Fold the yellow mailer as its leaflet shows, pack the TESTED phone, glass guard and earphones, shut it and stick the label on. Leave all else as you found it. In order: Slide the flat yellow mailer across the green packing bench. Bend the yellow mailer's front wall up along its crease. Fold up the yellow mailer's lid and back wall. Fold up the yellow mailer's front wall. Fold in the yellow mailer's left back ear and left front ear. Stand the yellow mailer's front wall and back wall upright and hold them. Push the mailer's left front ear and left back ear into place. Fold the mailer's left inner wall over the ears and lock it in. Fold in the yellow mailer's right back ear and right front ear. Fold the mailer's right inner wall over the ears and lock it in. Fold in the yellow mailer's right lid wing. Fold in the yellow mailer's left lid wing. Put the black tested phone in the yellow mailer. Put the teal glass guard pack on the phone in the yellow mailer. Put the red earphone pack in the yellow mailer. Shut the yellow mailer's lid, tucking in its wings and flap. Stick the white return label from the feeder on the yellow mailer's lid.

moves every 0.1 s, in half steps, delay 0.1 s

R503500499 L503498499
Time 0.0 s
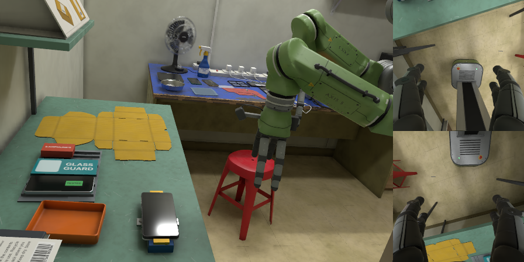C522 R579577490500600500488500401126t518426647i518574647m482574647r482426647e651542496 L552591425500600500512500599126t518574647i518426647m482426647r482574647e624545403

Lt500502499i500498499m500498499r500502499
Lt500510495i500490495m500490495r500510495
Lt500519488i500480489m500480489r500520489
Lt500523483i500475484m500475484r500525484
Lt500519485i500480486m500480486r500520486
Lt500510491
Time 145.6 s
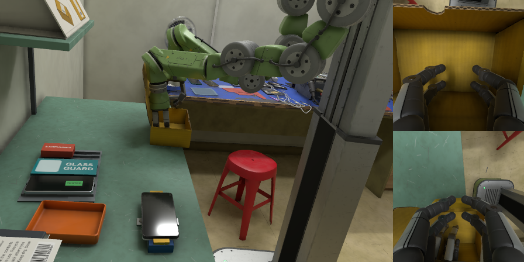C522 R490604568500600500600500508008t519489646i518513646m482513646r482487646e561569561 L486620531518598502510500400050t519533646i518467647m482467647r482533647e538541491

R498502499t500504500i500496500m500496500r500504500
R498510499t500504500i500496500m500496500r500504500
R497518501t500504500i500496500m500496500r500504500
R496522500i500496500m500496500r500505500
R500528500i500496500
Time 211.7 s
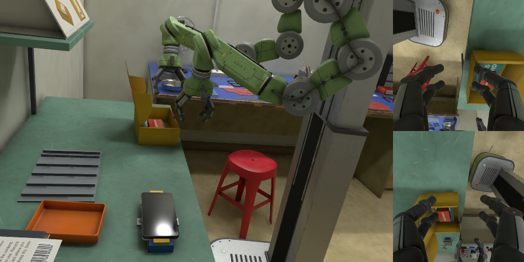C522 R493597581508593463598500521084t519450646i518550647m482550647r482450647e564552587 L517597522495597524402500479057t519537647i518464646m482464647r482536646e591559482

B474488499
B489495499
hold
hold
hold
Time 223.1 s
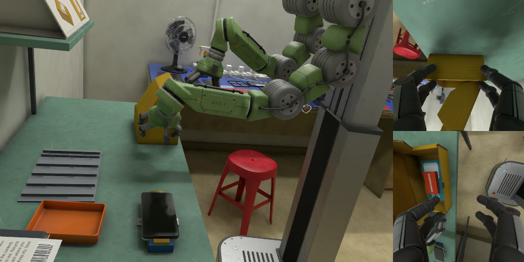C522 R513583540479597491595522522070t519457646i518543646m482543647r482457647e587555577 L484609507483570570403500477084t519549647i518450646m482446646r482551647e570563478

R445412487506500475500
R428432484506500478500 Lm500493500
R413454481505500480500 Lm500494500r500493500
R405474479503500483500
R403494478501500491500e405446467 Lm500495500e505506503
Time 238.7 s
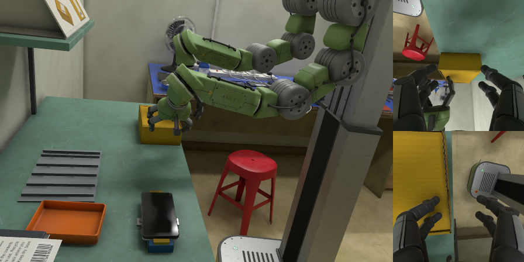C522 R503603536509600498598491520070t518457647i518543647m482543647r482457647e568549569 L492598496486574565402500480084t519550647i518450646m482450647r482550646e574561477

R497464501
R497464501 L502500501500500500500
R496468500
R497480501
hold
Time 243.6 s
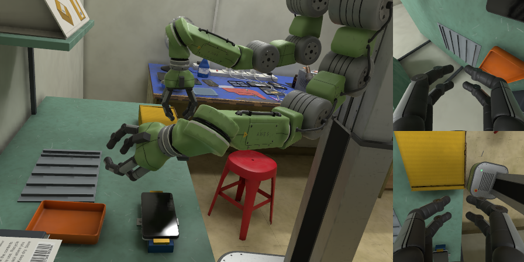C522 R498595508509600498598491520029t519478646i518523647m482522646r482477647e563545540 L468588408424550542511573433023t519520646i518481645m482481646r482519646e573559434

L514504398531446496500i500497501
L519506397533444497500
L525508395532444498500
L530510394532446498500
L538512397531446500500
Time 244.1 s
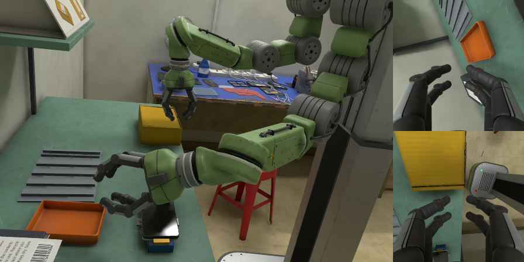C522 R498595508509600498598491520029t519478646i518523647m482522646r482477647e563545540 L473591379412544515539587471027t519522647i518478646m482478646r482522646e576559430

L540510400529448502500
L539512418524456503500
L532508437518468502500
L520504468509482501500
L508500491
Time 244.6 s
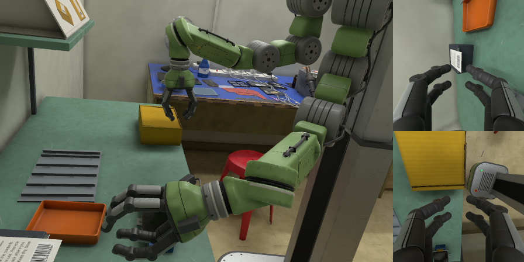C522 R499595508509600498598491520029t519478646i518523647m482522646r482477647e563545540 L481593358410542493542591503028t519522647i518478646m482478646r482522646e578559428

L502498504500498500500
hold
L501498503
L497502501
L478518501
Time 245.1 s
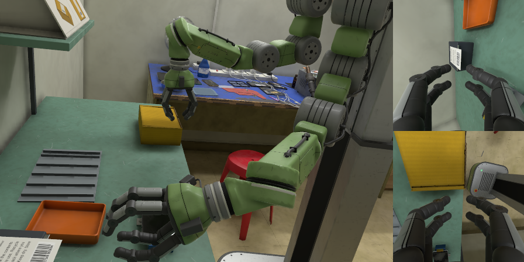C522 R498595508509600498598491520029t519478646i518523647m482522646r482477647e562545540 L481593358410542492542591504028t519522647i518478646m482478646r482522646e579559428

L458536503
L451542500
L455540500
L462534500
L470528503500502500500
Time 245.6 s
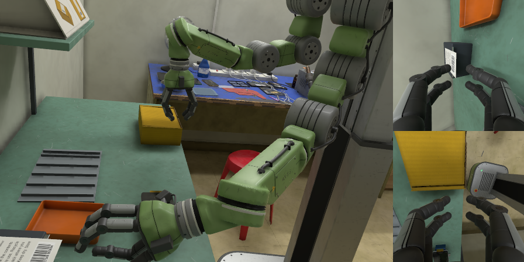C522 R498595508509600498598491520029t519478646i518523647m482522646r482477647e563545540 L469604358410542493542591504028t519522647i518478646m482478646r482522646e571559423

R503498502 L485514502
L496502502
hold
hold
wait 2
L500496500
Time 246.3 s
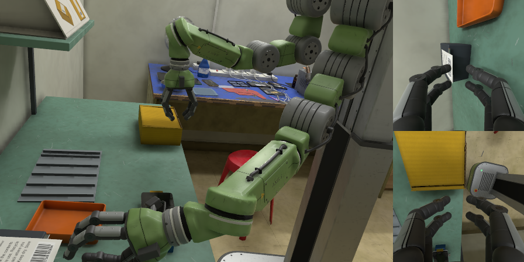C522 R498595508509600498598491520029t519478646i518523647m482522646r482477647e563545540 L467606358410542493542591503028t519522647i518478646m482478646r482522646e569559421

hold
hold
hold
L487498502
L471498501
L465496500
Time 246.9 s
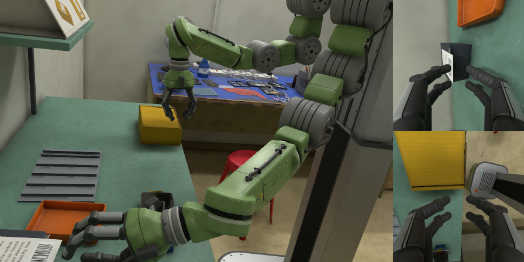C522 R499595508509600498598491520029t519478646i518523647m482522646r482477647e563545540 L465606358410542494542591503028t519522647i518478646m482478646r482522646e568558420

L468496499
L471496498
L475498499
L486496501
hold
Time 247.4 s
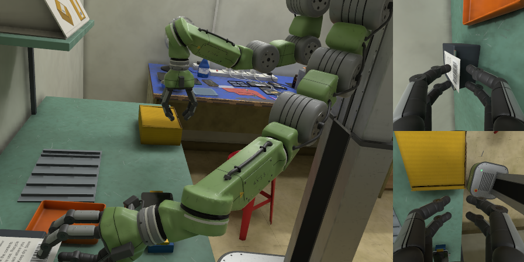C522 R498595508509600498598491520029t519478646i518523647m482522646r482477647e563545540 L456606357410542494542591503028t519522647i518478646m482478646r482522646e561554416

hold
hold
Lt500495500i500505500m500505500r500496500
hold
Lt500495500
Lt500495500i500505500m500505500r500496500
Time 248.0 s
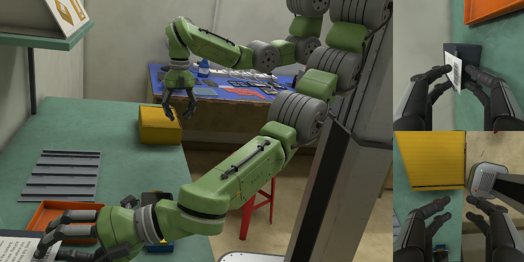C522 R498595508509600498598491520029t519478646i518523647m482522646r482477647e563545540 L456606357410542493542591503020t519517647i518482646m482482646r482519646e561554416

Lt500495500i500505500m500505500r500496500
Lt500495500r500496500
Lt500495500i500505500m500505500r500496500
Lt500495500i500505500m500505500r500496500
Lt500495500i500505500m500505500r500496500
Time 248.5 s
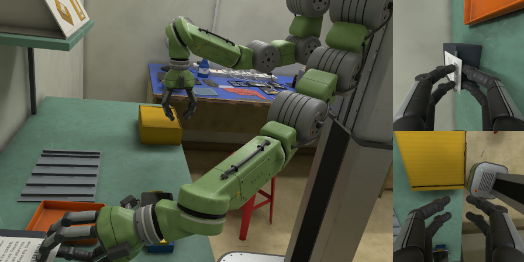C522 R498595508509600498598491520029t519478646i518523647m482522646r482477647e563545540 L456606357410542493542591503007t519510647i518488647m482488647r482514646e561555416

Lt500495500i500505500m500505500r500496500
Lt500496500i500505500m500505500r500496500
Li500501500m500501500r500496501
Lt500498499i500500499r500496500
Lr500495500
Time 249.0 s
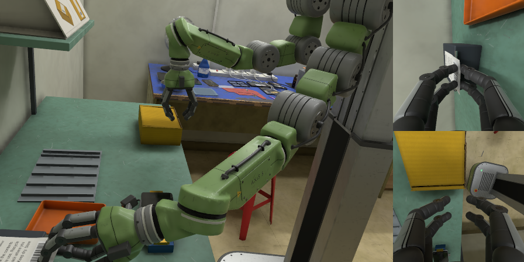C522 R499595508509600498598491520029t519478646i518523647m482522646r482477647e563545540 L456606357410542493542591503000t519507648i518491647m482492647r482509647e561555416

Lt500495498i500508497m500508497r500496498
Lt500490495i500516493m500515493r500489494
Lt500486493i500522490m500522489r500483491
Lt500485493i500521490m500522489r500482490
hold
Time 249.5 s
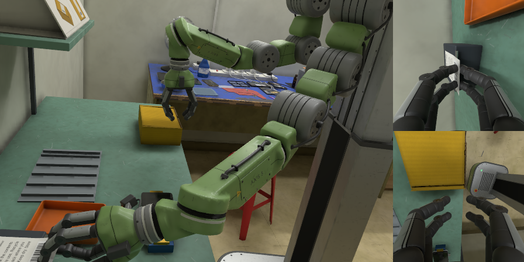C522 R498595508509600498598491520029t519478646i518523647m482522646r482477647e563545540 L455606357409542493542591503000t519505647i518493646m482493646r482506646e561554416

Lt500486493m500520490
hold
hold
L514480504
L527462505
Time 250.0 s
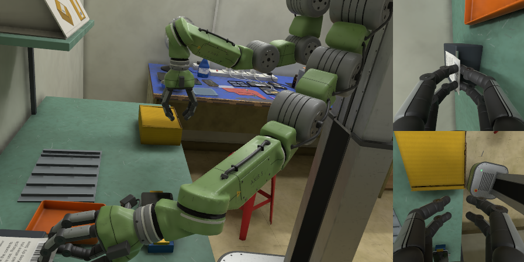C522 R498595508509600498598491520029t519478646i518523647m482522646r482477647e563545540 L455605357409542494542591503000t519505647i518493646m482494646r482505646e561555417

L541454506
L542448505
Re497502498 L542454505e526496516
L539460505
L540462504
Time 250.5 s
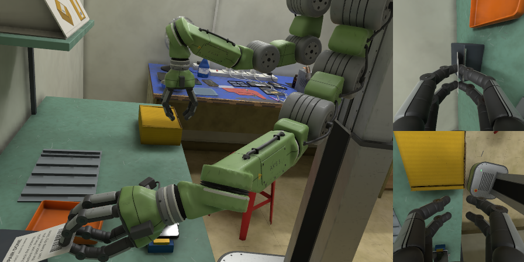C522 R499595508509600499598491520029t519478646i518523647m482522646r482477647e563545540 L464595358410542493542591503000t519504646i518493646m482494646r482505645e569556422

L542464505
L543462506
L542464505
L528476503
hold
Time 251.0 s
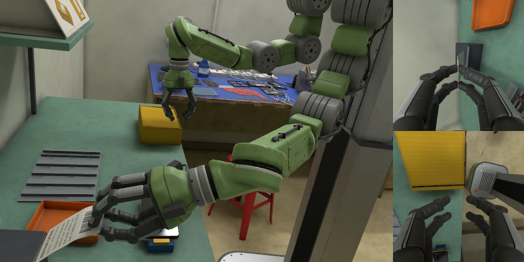C522 R498595508509600498598491520029t519478646i518523647m482522646r482477647e562545540 L475586358410542493542591503000t519504646i518493646m482494646r482505645e576556426

Li500520489r500485492
hold
L501498503
hold
hold
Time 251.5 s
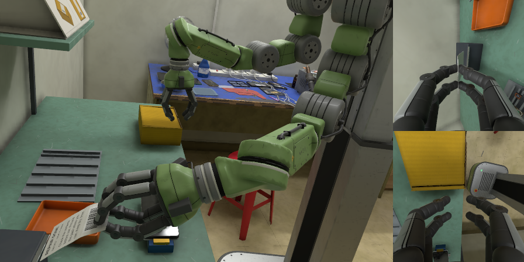C522 R498595508509600499598491520029t519478646i518523647m482522646r482477647e562545540 L476585358410542493542591503000t519504646i518493646m482494646r482505645e576556427

L502496504
hold
hold
hold
L503498502 B497498500
B488491500
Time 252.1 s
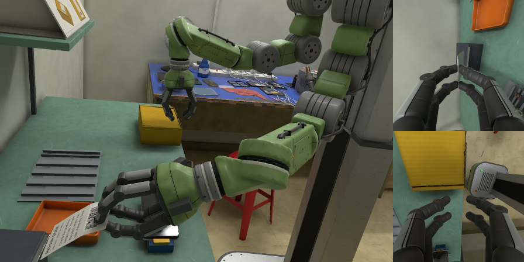C522 R498595508509600498598491520029t519478646i518523647m482522646r482477647e562545540 L476585359410542493542591503000t519504646i518493646m482494646r482505645e576556427

B476480499
B465471498
B458466498
B457465498
B461468498
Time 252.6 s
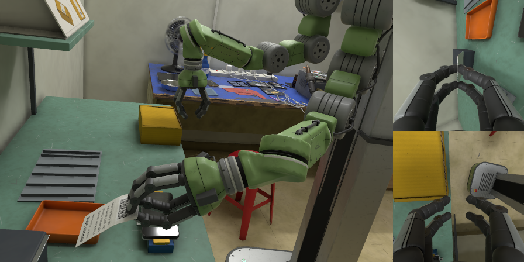C522 R515595522509600498598491519029t519477646i518523647m482522646r482477647e582545555 L492584373409542494542591503000t519504646i518493646m482494646r482505645e595556443

B469475499
B481485499
hold
hold
hold
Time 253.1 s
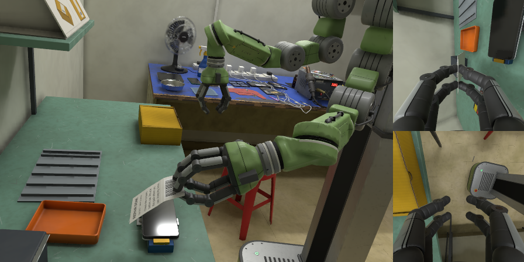C522 R527594532509600498598492519029t519477646i518523647m482522646r482477647e590545562 L503584383409542494542591503000t519504646i518493646m482494646r482505645e603556449

hold
hold
hold
hold
hold
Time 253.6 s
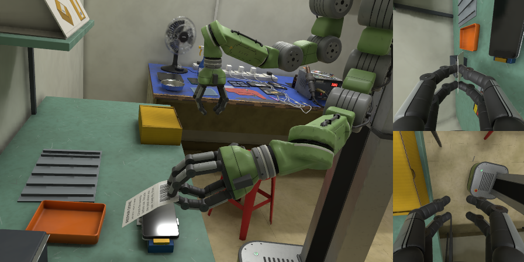C522 R526594531509600498598491519029t519477646i518523647m482522646r482477647e590545562 L502585382410542494542591503000t519504646i518493646m482494646r482505645e603556449

hold
hold
R479498515498500503500 L475490541505504491500
R458494533496500507500 L453478584511508483500
R449494541497500508500 L442472605511510479500
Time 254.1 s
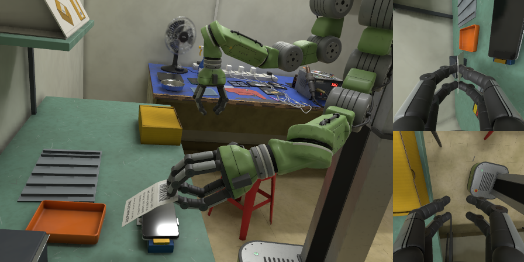C522 R522595532508600498598493519029t519477646i518523647m482522646r482477647e588546563 L498584387411546497546589504000t519504646i518493646m482494646r482505645e601554451

R449496541497500508500 L444474606509508477500
R448496538496500510500 L446476603508508476500
R448494534496500510500 L452478604508506476500
R448494534496500510500 L457476608506504478500
R449494537496500510500 L462476611504504479500i500521489m500520489r500486493
